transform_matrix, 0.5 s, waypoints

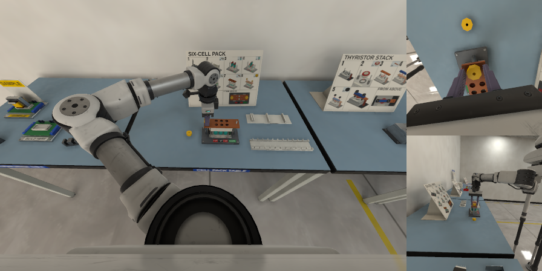R 693 -17 936, 1 -1 -100, 100 3 0, 37. Base. Head 0 53. Camera 244 0 1411, 60 0 -80, 0 -100 0
matrix: -0.031 1.000 0.005 0.693 1.000 0.031 -0.008 -0.017 -0.008 0.005 -1.000 0.936; gripper: 0.037
base: 0.000 0.000 0.000
head: 0.000 0.926

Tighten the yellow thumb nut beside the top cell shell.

matrix: -0.029 1.000 -0.003 0.693 1.000 0.029 -0.007 -0.017 -0.007 -0.003 -1.000 0.936; gripper: 0.000
head: 0.001 0.924
